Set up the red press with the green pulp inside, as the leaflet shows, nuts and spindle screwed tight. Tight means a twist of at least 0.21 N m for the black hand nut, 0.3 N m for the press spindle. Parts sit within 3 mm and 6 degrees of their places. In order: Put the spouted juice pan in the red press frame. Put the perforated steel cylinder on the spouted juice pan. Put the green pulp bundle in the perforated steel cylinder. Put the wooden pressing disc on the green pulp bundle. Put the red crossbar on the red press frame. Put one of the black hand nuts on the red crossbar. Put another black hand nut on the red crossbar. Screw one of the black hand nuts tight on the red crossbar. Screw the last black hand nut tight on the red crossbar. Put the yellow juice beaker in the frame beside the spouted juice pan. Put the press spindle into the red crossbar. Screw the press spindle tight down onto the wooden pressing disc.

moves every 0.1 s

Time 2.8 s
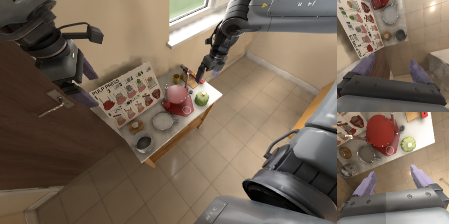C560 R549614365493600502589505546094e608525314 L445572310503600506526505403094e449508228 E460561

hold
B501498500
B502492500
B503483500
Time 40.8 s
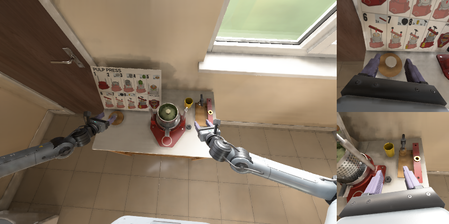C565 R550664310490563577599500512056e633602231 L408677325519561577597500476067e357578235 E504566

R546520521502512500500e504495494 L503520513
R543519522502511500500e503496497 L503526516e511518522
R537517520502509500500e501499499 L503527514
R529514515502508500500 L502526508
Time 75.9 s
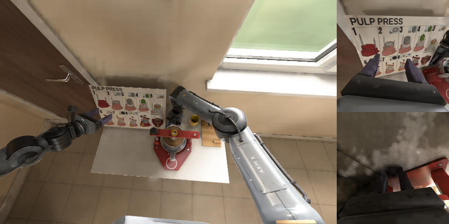C565 R507697309480588458590500456032e552595283 L420642314532561572592500460070e353567211 E504566

R502494504
R505487508
R509478512
R511471514
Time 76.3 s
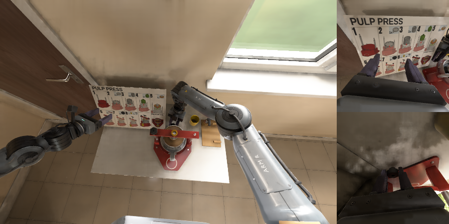C565 R509692312480588458590500456032e554592284 L420642314532561572592500460070e353567211 E504566

R511463510500501500500e520473508
R510457505500502500500e530465509
R511453503500502500500e531461507
R511451501499503501500e531461502
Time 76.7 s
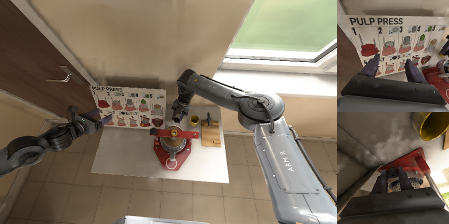C565 R514671315478589459589500454032e565578287 L420643314532561572592500460070e353567211 E504566

R511450500499503500500e526461501
R511450500499502500500e521461499
R510450501499502500500e518461497
R511451501499503500500e515463494
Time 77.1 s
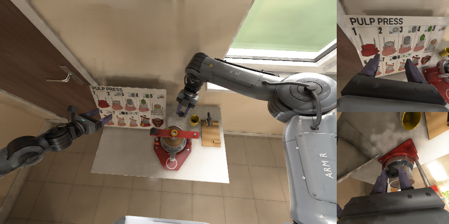C565 R519648316477589460587500450032e576560287 L420642314532561572592500460070e353567211 E504566

R511453501e513466493
R509455501500502500500e510467492
R507466501e505473493
R505479500
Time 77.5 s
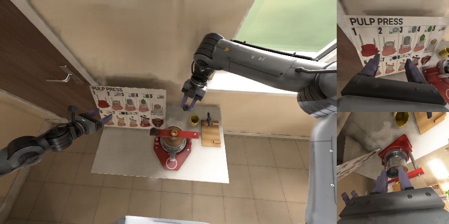C565 R523631316476589460585500448032e581546283 L420642314532561572592500460070e353567211 E504566

R501491500
R500497500
hold
R500500500500501500500
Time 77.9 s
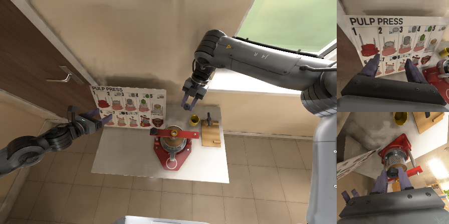C565 R523630316476588460585500448032e581544283 L420642314532561572592500460070e353567211 E504566

hold
hold
B498500500
B491497500
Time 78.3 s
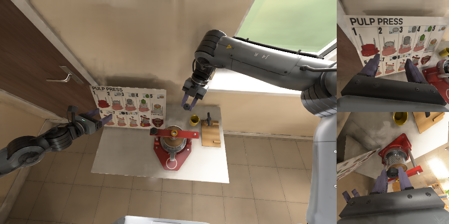C565 R523630316475588461585500447032e581545283 L420642314532561573592500460070e353567211 E504566

B478492500
B464487500
B455484500
B451483500
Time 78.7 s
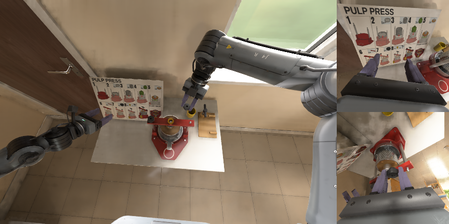C565 R523630316475588460585500447032e580544286 L420642314532561572592500460070e352567214 E504566

B455484500
B463487500
B477492500
B492497500
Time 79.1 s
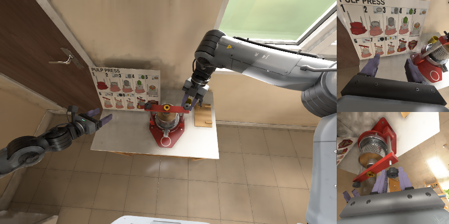C565 R523630316475588460585500447032e581544283 L420643313532561572592500460070e353567212 E504566

hold
hold
hold
hold
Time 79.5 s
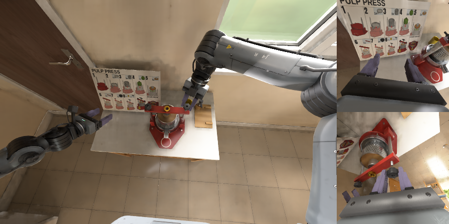C565 R523630316475588460585500447032e581544283 L420642314532561572592500460070e353567211 E504566

hold
hold
R500504500
R500508500
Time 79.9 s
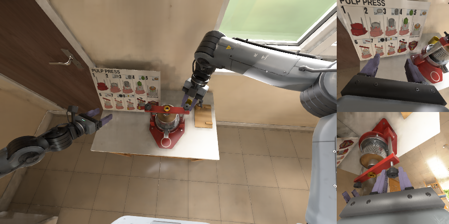C565 R523631316475588460585500447032e581545283 L420642314532561572592500460070e353567211 E504566

R500510500
R500511501
R500510500
R500507500
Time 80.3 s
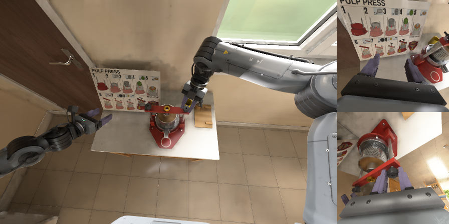C565 R523635316475588460585500447032e581548284 L420642314532561572592500460070e353567211 E504566

R500503500
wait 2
R501501499500500500515
R501501499500500500514
hold
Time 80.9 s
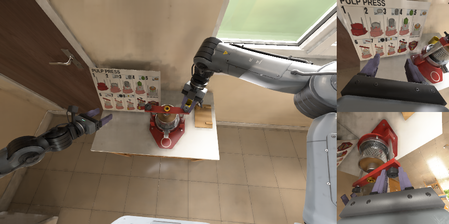C565 R523636316475588460585500447032e581548284 L420642314532561572592500460070e353567211 E504566

hold
R500501500
hold
R500496500 L503499501498498501478
